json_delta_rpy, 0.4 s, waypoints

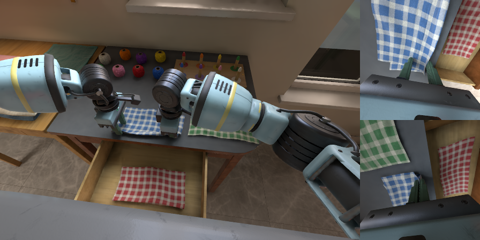R 481 68 776, -1 1 -100, -100 1 1, 2. L 490 260 768, -1 0 -100, -100 0 1, 36. Base. Head 7 54. Camera 202 9 1252, 58 7 -81, 12 -99 0

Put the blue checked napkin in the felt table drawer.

{"right": {"position": {"x": -0.1, "y": 0.0, "z": 0.0}, "grip": 0.00}, "left": {"position": {"x": 0.4, "y": -0.5, "z": -1.8}, "rotation": {"roll": -0.4, "pitch": 0.1, "yaw": 0.0}}, "base": {"forward": 0.0, "left": 0.1, "turn_left": 0.0}}
